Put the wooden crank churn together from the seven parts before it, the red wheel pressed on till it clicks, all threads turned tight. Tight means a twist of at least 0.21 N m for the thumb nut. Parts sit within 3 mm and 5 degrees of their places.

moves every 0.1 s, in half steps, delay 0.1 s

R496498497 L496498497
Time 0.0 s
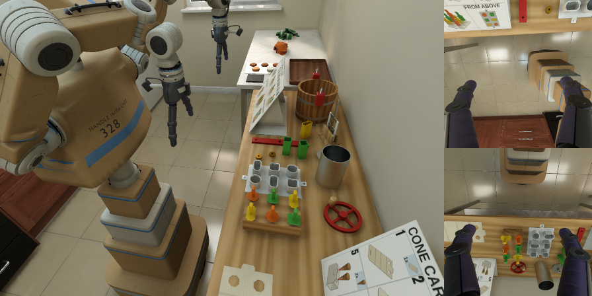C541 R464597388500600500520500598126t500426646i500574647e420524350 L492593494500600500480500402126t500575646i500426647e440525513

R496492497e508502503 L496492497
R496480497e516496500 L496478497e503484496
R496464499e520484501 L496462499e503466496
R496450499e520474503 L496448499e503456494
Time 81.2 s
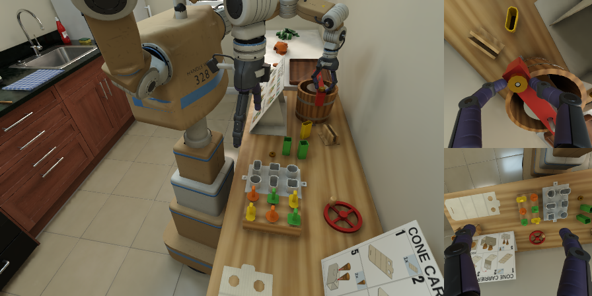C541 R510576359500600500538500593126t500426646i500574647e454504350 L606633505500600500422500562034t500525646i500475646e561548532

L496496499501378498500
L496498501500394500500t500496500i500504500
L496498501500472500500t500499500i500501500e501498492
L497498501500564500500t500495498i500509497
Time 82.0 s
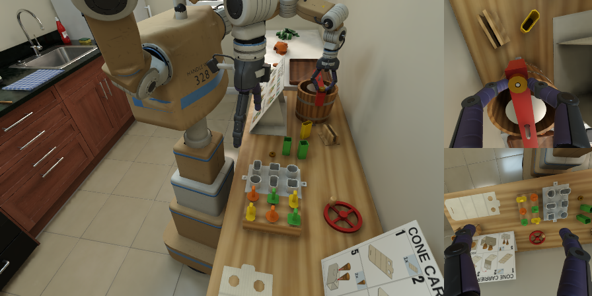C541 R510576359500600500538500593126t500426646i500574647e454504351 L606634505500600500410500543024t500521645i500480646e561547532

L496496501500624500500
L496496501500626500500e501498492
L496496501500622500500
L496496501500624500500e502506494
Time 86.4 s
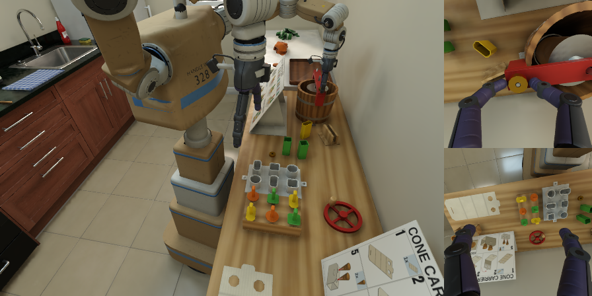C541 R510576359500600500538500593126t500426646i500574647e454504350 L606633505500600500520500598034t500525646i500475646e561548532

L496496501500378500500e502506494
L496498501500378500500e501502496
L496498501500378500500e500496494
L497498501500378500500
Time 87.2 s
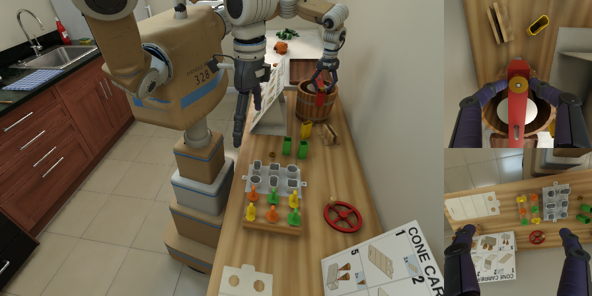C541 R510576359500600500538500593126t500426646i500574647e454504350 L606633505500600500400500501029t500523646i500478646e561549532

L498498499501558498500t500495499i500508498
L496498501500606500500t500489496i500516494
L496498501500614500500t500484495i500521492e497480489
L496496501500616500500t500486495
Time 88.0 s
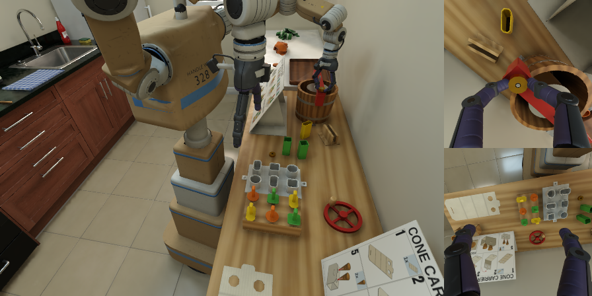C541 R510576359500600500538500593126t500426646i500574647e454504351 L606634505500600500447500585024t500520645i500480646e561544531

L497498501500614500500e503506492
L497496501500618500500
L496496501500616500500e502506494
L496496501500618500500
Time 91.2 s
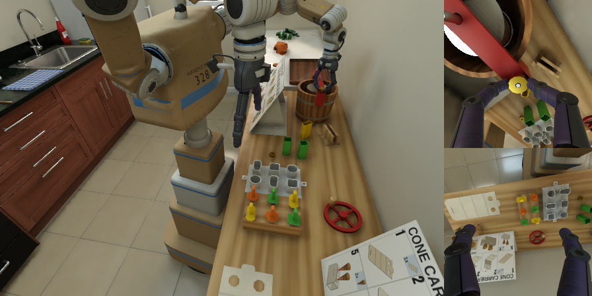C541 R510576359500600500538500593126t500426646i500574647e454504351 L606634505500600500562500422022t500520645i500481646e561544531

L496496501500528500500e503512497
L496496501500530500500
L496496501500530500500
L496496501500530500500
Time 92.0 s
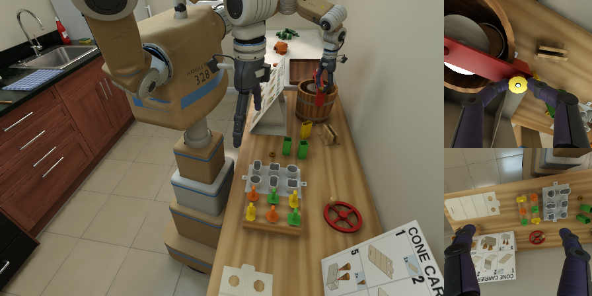C541 R510576359500600500538500593126t500426646i500574647e454504350 L606634505500600500525500403022t500520645i500481646e561544531

L496496501500530500500
L496496501500530500500
L496496501500528500500
L496496501500496500500
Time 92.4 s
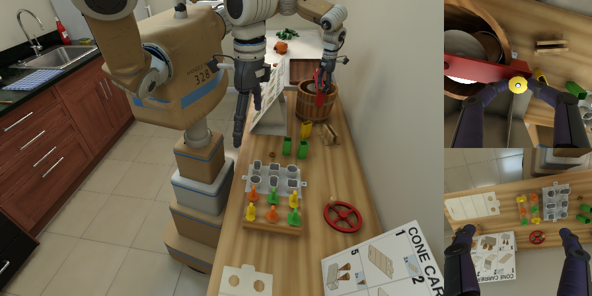C541 R510576359500600500538500593126t500426646i500574647e454504350 L606634505500600500505500400023t500520645i500481646e561545531

hold
hold
L502496501
hold
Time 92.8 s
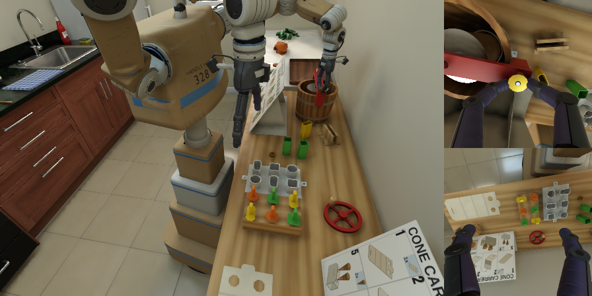C541 R510576359500600500538500593126t500426646i500574647e454504350 L605634505499600500506500400022t500520645i500481646e561545531

L502496501501500498500
L500496500501512498500
L499496502499522497500
L499496502498518499500
hold
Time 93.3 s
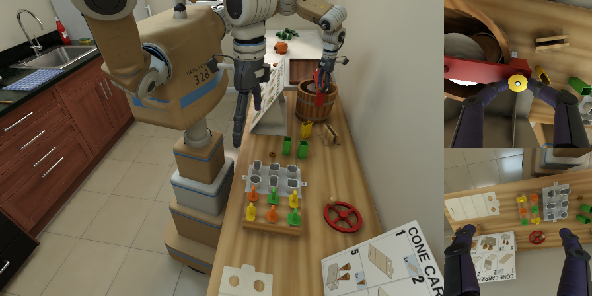C541 R510576359500600500538500593126t500426646i500574647e455504350 L605634505500600501498501400022t500519645i500481646e561545531

L500496500
L500496500501500498500
hold
hold
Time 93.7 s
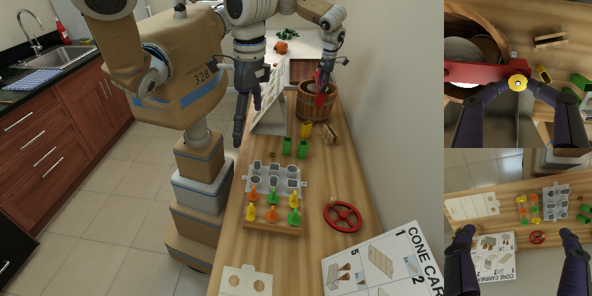C541 R510576359500600500538500593126t500426646i500574647e455504350 L605634505499600500494500400022t500519645i500481645e561545531

L497498501500500500500
hold
hold
hold
L497498501
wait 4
L500496500t500486495i500521492
Lt500499500i500501500
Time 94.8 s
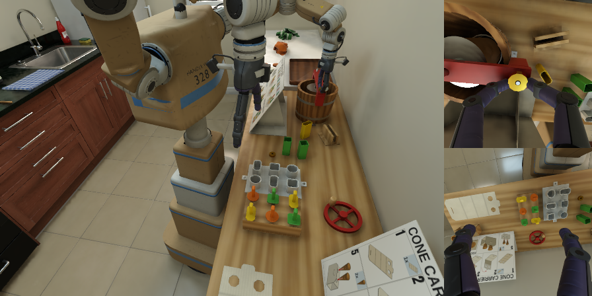C541 R510576359500600500538500593126t500426646i500574647e454504350 L605634505499600501495501400022t500519645i500481645e561545531

L500496500t500502500i500498500
L500496500499498497500t500504500i500496500
L500496500499488497500
L500496500500474500500
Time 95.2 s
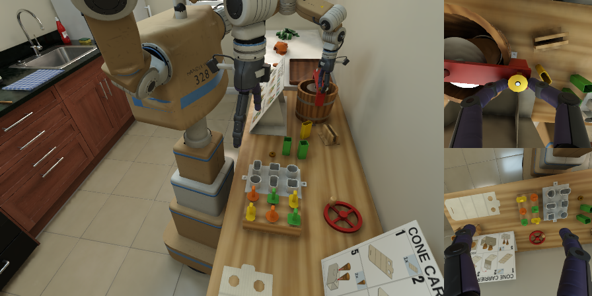C541 R510576359500600500538500593126t500426646i500574647e454504350 L606634505500600500496500400029t500523645i500477646e561545531

L500496500500458500500
L500496500498450499500t500501500i500498500
L497496501498458499500t500502500
L497496501500470500500i500498500
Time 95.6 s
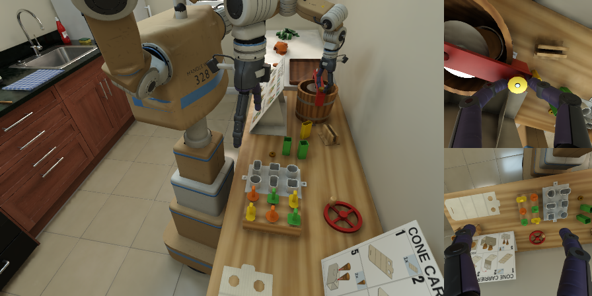C541 R510576359500600500538500593126t500426646i500574647e454504350 L606634505500600499525499403032t500524645i500476646e561546532

L497496501500484500500i500498500
Lt500501501
hold
hold
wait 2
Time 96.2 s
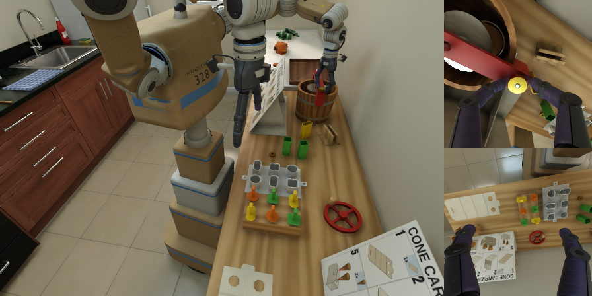C541 R510576359500600500538500593126t500426646i500574647e454504350 L607633505500600499535499406036t500527646i500474646e561547532

hold
hold
L494498498
L492498499503500499500
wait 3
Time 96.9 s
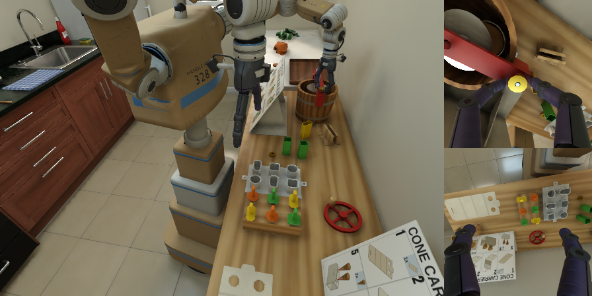C541 R510576359500600500538500593126t500426646i500574647e454504350 L606633505501600500535500406036t500527646i500474646e561546532

Lt500495500i500509501
hold
Lt500495500i500504500
Lt500495500
Lt500490497i500516494
Lt500480491i500532485
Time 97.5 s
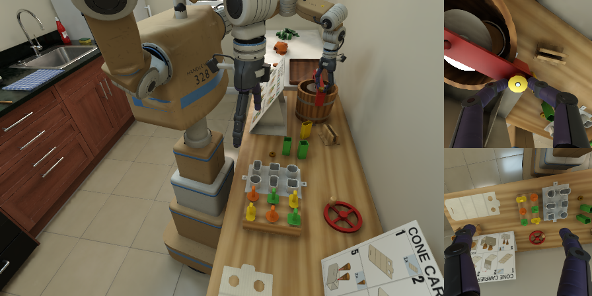C541 R510576359500600500538500593126t500426646i500574647e454504350 L606633505501600500535500406026t500521646i500479647e561546532

Lt500472486i500543476
Lt500474486i500540477
Lt500474487i500540478
Lt500475488i500538479
Li500539479
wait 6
L496494501500512500500
L496494501500524500500
L496496501500520500500
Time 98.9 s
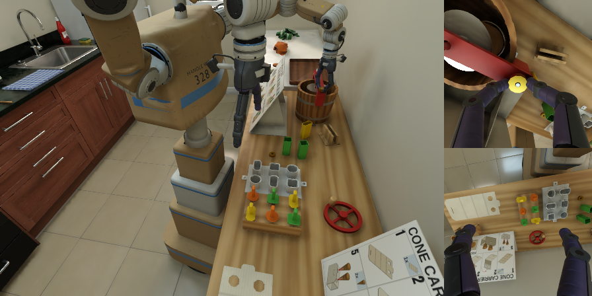C541 R510576359500600500538500593126t500426646i500574647e454504350 L606634505500600501532500405022t500520645i500481646e561546532

hold
hold
L496494501500508500500i500538480
L496496501500516500500
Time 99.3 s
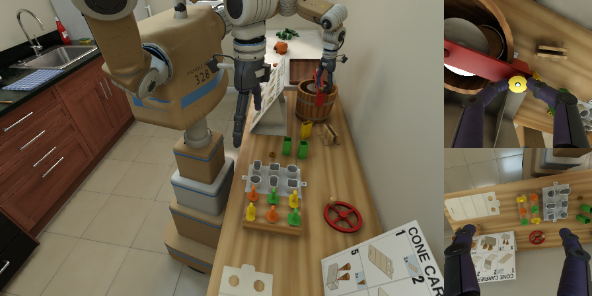C541 R510576359500600500538500593126t500426646i500574647e454504350 L606634505500600501524500403022t500520645i500481646e561546532

hold
hold
hold
L497496501500516500500
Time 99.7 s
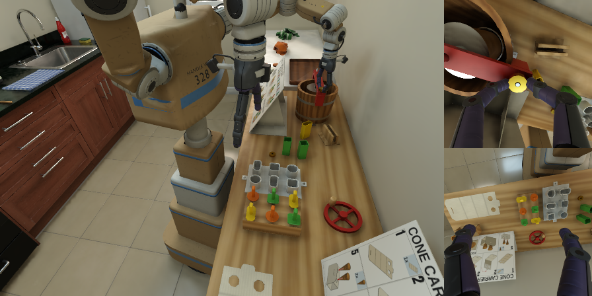C541 R510576359500600500538500593126t500426646i500574647e454504350 L606634505500600501518501402022t500520645i500481646e561546532

L497496501500526500500
L496496501500522500500
hold
L496496501
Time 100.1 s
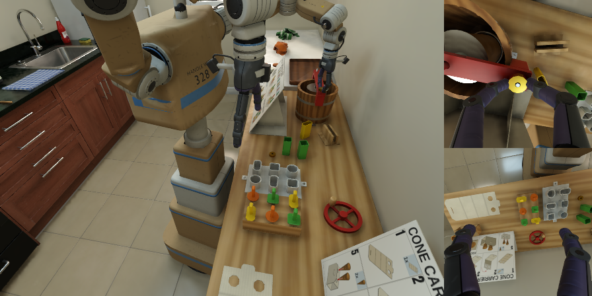C541 R510576359500600500538500593126t500426646i500574647e454504350 L606634505500600501507501400023t500520645i500480646e561545531

hold
Lt500481492i500530487
Lt500493498i500511497
Lt500501500i500499500
Lt500503500i500497500
L496492501t500505500i500495500
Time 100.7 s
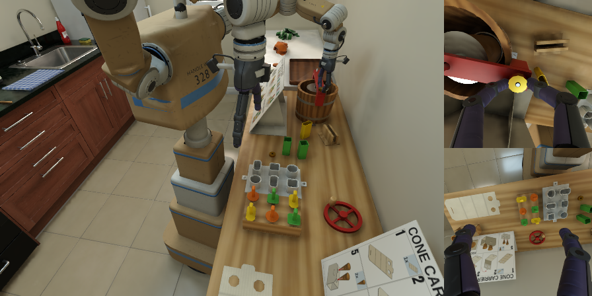C541 R510576359500600500538500593126t500426646i500574647e454504350 L606633505500600501506501400025t500521646i500479647e561545531

L496474499498500499500t500505500i500495500
L491454495498496499500
L471442478500492500500t500501500i500498500
L449442458502488501500t500503500i500497500
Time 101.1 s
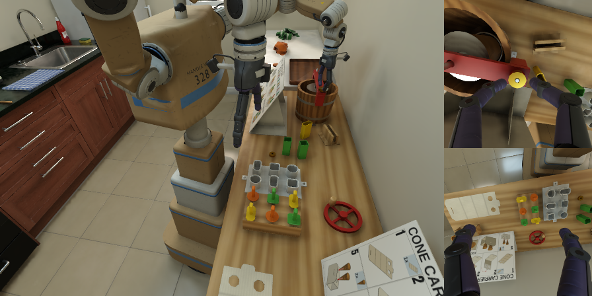C541 R510576359500600500538500593126t500426646i500574647e454504350 L606629505501600500506500400036t500526646i500474647e560542532

L426452438500486500500e489462494
L411464424500484500500e487460487
L400478414499482502500e490464473
L398490412499480502500e496480461
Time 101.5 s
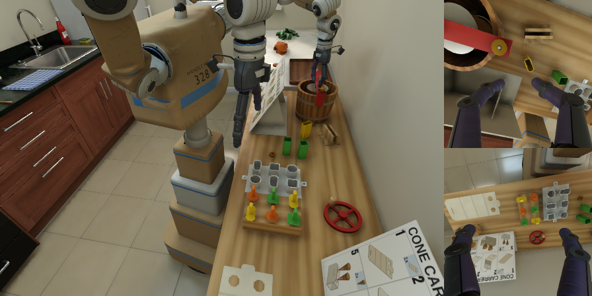C541 R510576359500600500538500593126t500426646i500574647e454504350 L592619493501600500516500401041t500529646i500472647e558534533

L398502412499480502500e501494452
L400514412499482502500
L400526414499482504500
L401538417497480503500
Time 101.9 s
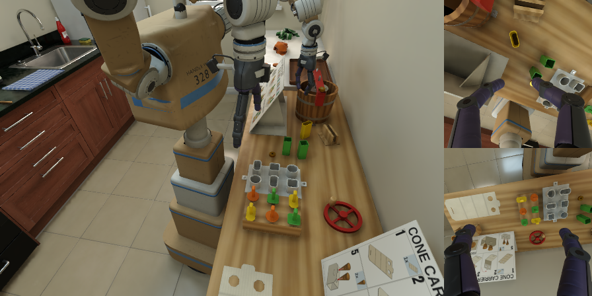C541 R510576359500600500538500593126t500426646i500574647e455504350 L572620475501600501529500404042t500529646i500471647e557532524

L411554424497480501500
L419572431499482502500
L431590441499482502500
L445600455498482499500
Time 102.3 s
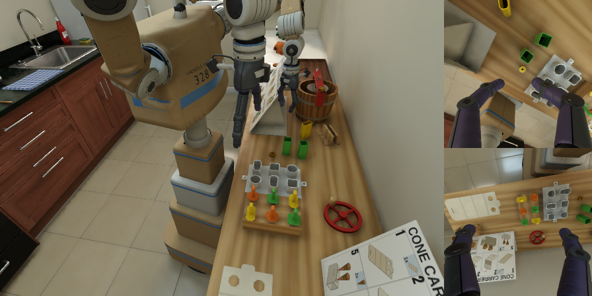C541 R510576359500600500538500593126t500426646i500574647e454504350 L554631459500600501542501409042t500529646i500471647e558540507

L463602471498482499500
L478598484498484499500
L491576497498488499500
L496554501498492499500
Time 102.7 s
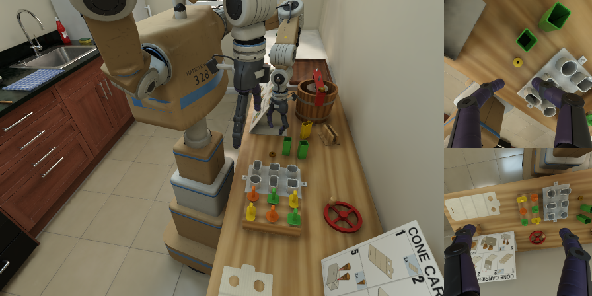C541 R510576359500600500538500593126t500426646i500574647e454504350 L545652451500600501553501415042t500529646i500471647e557555496

L499526504
L499508504
hold
hold
